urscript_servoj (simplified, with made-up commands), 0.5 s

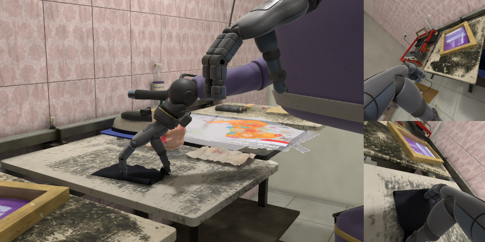R joints -17 22 8 95 13 -46 19, 336 -427 15, -4 2 -100, 95 -32 -4, 83, tips 17 -9 104, 26 94 104, 7 94 104. L joints 44 10 -75 119 8 -111 78, 349 -9 251, 0 0 -100, -100 0 0, 83, tips 17 11 104, 26 -92 107, 7 -92 107. Torso joints 484. Camera 640 399 299, -43 -89 -19, -90 43 0
right: servoj([-0.2908, 0.3873, 0.1366, 1.6578, 0.2346, -0.7987, 0.3230])
right: rq_move(0)
right: set_thumb([0.017, -0.009, 0.104])
right: set_index([0.026, 0.094, 0.104])
right: set_middle([0.007, 0.094, 0.104])
left: servoj([0.7604, 0.1697, -1.3064, 2.0827, 0.1361, -1.9394, 1.3574])
left: rq_move(0)
left: set_thumb([0.017, 0.011, 0.104])
left: set_index([0.026, -0.092, 0.107])
left: set_middle([0.007, -0.092, 0.107])
set_torso([0.484])

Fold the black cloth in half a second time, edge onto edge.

right: servoj([-0.3117, 0.3773, 0.1395, 1.6668, 0.2191, -0.7904, 0.3262])
right: set_thumb([0.017, -0.011, 0.104])
right: set_index([0.026, 0.094, 0.106])
right: set_middle([0.007, 0.094, 0.106])
left: servoj([0.7603, 0.1686, -1.3074, 2.0848, 0.1351, -1.9420, 1.3581])
